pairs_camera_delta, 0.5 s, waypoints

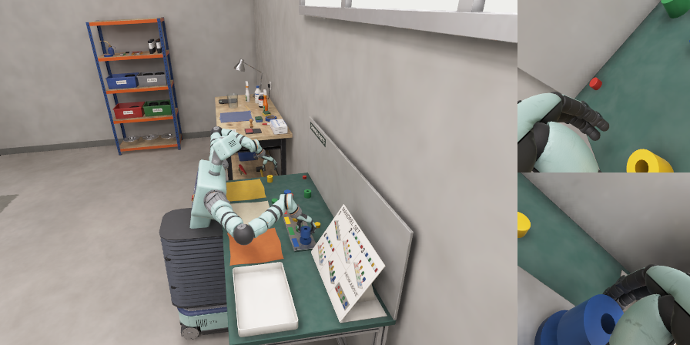R 238 296 1731, 3 90 43, 100 0 -9, 44, tips 13 10 104, 18 67 105, 3 67 105. L 75 -23 2337, 5 89 45, -99 9 -8, 60, tips 13 -3 105, 18 -75 105, 3 -75 105. Base. Camera 1131, -4 -89 -45

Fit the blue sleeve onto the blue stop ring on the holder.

R: position x=+1 y=+11 z=+6 grip=-15 thumb thumb_x=+0 thumb_y=+20 thumb_z=-4 index index_x=-1 index_y=-13 index_z=-2 middle middle_x=+1 middle_y=-8 middle_z=-1 | L: position x=+0 y=+0 z=+0 rotation rx=-0.1 ry=+0.0 rz=+0.0 grip=+1 thumb thumb_x=+0 thumb_y=+1 thumb_z=+0 index index_x=+0 index_y=+0 index_z=+0 middle middle_x=+0 middle_y=+0 middle_z=+0 | base forward=+0 left=+0 turn_left=+0.0
